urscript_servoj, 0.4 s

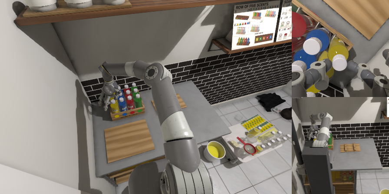R joints 7 73 52 64 -72 78 -108, 712 241 224, -5 7 -100, -62 78 9, 31, tips 0 -29 175, 30 95 177, 0 25 178, -30 94 176. Torso joints 962. Base. Camera 16 139 1027, 63 -15 -76, -23 -97 0
servoj([0.1136, 1.2773, 0.9114, 1.1136, -1.2621, 1.3618, -1.8936])
rq_move(204)
set_thumb([0.000, -0.029, 0.175])
set_index([0.030, 0.095, 0.177])
set_middle([0.000, 0.025, 0.178])
set_ring([-0.030, 0.094, 0.176])
set_torso([0.962])
set_base([0.000, 0.000, 0.0000])

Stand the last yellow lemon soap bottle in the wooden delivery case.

servoj([0.2221, 1.1672, 0.9572, 1.2516, -1.2498, 1.3868, -1.8975])
rq_move(188)
set_thumb([0.000, -0.033, 0.176])
set_index([0.030, 0.117, 0.163])
set_middle([0.000, 0.030, 0.178])
set_ring([-0.030, 0.118, 0.163])
set_base([0.000, 0.000, -0.0001])
